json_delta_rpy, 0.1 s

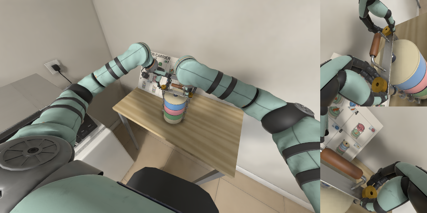R 502 30 235, 1 -1 -100, 93 -36 1, 24, tips 13 22 104, 20 57 105, 5 60 105. L 519 173 233, 0 0 -100, -60 80 0, 25, tips 14 -21 104, 20 -59 105, 6 -57 105. Base. Head 20 47. Camera 86 29 592, 61 23 -76, 34 -94 -1

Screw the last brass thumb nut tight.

{"right": {"position": {"x": -0.4, "y": -0.3, "z": -0.8}, "rotation": {"roll": -0.1, "pitch": 0.1, "yaw": 11.0}, "grip": 0.36, "index": {"index_x": 0.1, "index_y": 2.3, "index_z": 0.0}, "middle": {"middle_x": 0.0, "middle_y": 2.0, "middle_z": -0.1}}, "left": {"position": {"x": -0.3, "y": 0.1, "z": 0.2}, "rotation": {"roll": 0.0, "pitch": -0.4, "yaw": 10.4}, "grip": 0.37, "thumb": {"thumb_x": -0.2, "thumb_y": 1.4, "thumb_z": -0.1}, "index": {"index_x": 0.0, "index_y": -1.4, "index_z": -0.3}, "middle": {"middle_x": 0.0, "middle_y": -2.0, "middle_z": -0.2}}}
